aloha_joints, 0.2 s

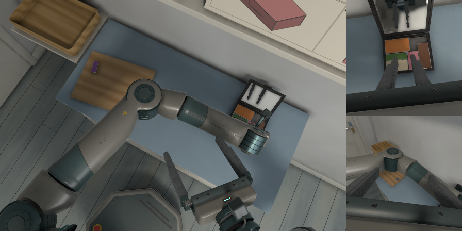R joints 74 20 -32 139 -107 90 50, 467 38 411, 39 81 -45, 85 -50 -17, 128. L joints 84 5 -93 80 -123 85 92, 731 -46 56, 44 11 -89, 23 -97 0, 33. Torso joints 651. Base. Camera 368 23 1045, 20 17 -97, 64 -77 0
[1.466, 0.089, -1.628, 1.404, -2.143, 1.489, 1.598, 0.26, 1.294, 0.355, -0.562, 2.424, -1.864, 1.564, 0.865, 1.00, 0.651, 0.000, 0.000, 0.000]

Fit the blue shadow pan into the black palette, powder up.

[1.468, 0.210, -1.617, 1.579, -2.138, 1.565, 1.722, 0.26, 1.295, 0.355, -0.562, 2.424, -1.864, 1.565, 0.865, 1.00, 0.651, 0.000, 0.000, 0.000]
